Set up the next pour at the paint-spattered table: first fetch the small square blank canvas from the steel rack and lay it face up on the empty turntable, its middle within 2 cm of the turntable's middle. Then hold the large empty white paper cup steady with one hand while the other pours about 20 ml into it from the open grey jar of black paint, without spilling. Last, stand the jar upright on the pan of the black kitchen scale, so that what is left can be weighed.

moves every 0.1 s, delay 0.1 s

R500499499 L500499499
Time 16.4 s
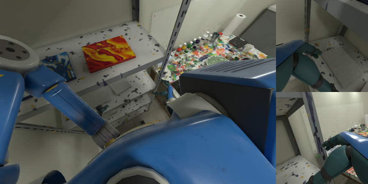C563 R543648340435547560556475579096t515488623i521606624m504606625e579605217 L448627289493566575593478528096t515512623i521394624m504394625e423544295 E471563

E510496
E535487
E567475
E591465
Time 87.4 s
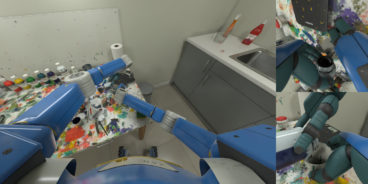C552 R459650375443576530546500589053t515513625i521581626m504580626e547611294 L450632372448548429542443430046t515486625i521425625m504424626e444574320 E500552

hold
hold
hold
hold
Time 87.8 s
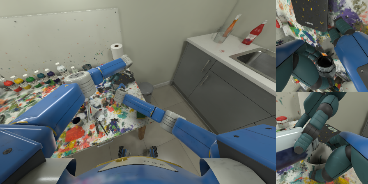C552 R459650375443576530546500589053t515513625i521582626m504580626e547611294 L450632372448548429542443430046t515486625i521425625m504424626e444574320 E500552

hold
hold
hold
hold
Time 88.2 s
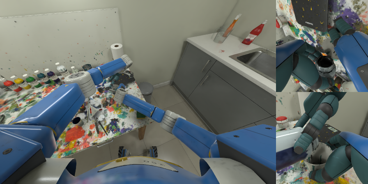C552 R459650375443576530546500589053t515513625i521582626m504580626e547611294 L450632372448548429542443430046t515486625i521425625m504424626e444574320 E500552

hold
hold
hold
hold
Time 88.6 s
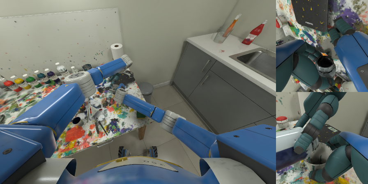C552 R459650375443576530546500589053t515513625i521582626m504580626e547611294 L450632372448548429542443430046t515486625i521425625m504424626e444574320 E500552

hold
hold
L500498498502500497500
L499498498504500494500
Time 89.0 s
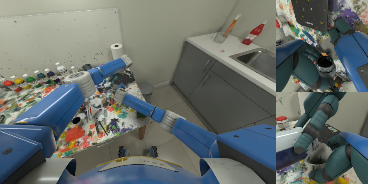C552 R459650375443576530546500589053t515513625i521582626m504580626e547611294 L450632372448548429542443430046t515486625i521425625m504424626e443574320 E500552

L497498497505500490500
L497499497506500487500
L496498497508500485500
L496498497509500484500e462502489
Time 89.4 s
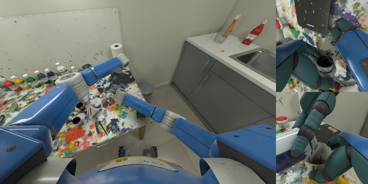C552 R459650375443576530546500589053t515513625i521582626m504580626e547611294 L449633372456560434534443425046t515486625i521425625m504424626e430575317 E500552

L496497496508500483500
L496498496508500483500
L496498496508500484500
L496498496507500486500
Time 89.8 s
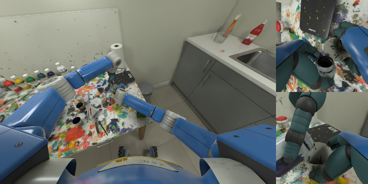C552 R459649375443576530546500589053t515513625i521582626m504580626e547611294 L448633371471576442521446418046t515486625i521425625m504424626e416577311 E500552

L497497497506500488500
L498498497505500490500
L498498498504499492500
Rt499502500 L499498498503499495500
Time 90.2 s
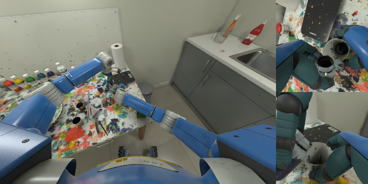C552 R460649375443576530546500589053t515513625i521582626m504580626e547611294 L447633371484584449512450414046t515486625i521425625m504424626e409578306 E500552

L500498498502500497500
hold
hold
hold
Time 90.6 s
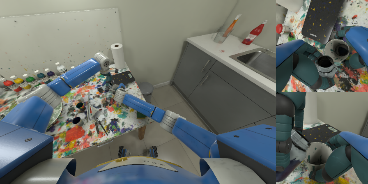C552 R460649375443576530546500589053t514513625i521582626m504580626e547611294 L447633370487586451511452413046t515486625i521425625m504424626e407579305 E500552

hold
Rt501502500
hold
hold
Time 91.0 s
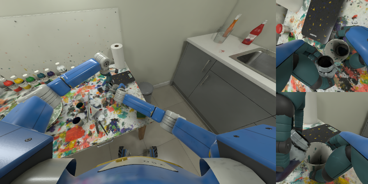C552 R460649375443576530546500589053t514513625i521582626m504580626e547611294 L447633370487586451511452413046t515486625i521425625m504424626e407579305 E500552

hold
L499498499501500497500
Rt500503500i500498500 L498498498503500493500
L495498497506500488500
